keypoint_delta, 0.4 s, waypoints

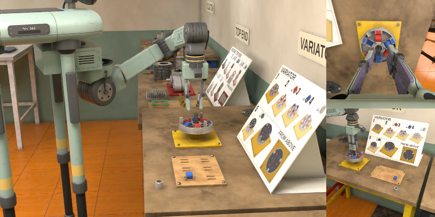R 103 419 1403, 0 100 0, -100 0 -6, 30. Base. Camera 555, 0 30 96, 100 1 0

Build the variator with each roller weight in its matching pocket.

R482507353500499501501500498
